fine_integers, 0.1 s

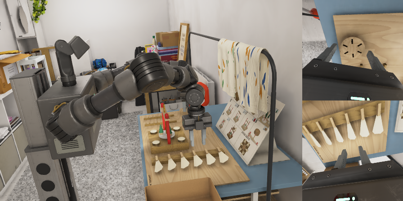R 568 -203 881, 0 0 -100, 100 0 0, 36. L 646 452 788, 0 0 -100, -25 -97 0, 94. Base. Camera 349 -1137 1407, 5 95 -32, 99 -8 -11
56772,-20342,88105,-22197,-22227,-53,3633,64600,45167,78839,-31145,3986,51,9369,0,0,0

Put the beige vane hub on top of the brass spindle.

56805,-20339,88082,-22196,-22225,-49,3633,64616,45180,76990,-31143,3990,55,9369,-2,-2,3
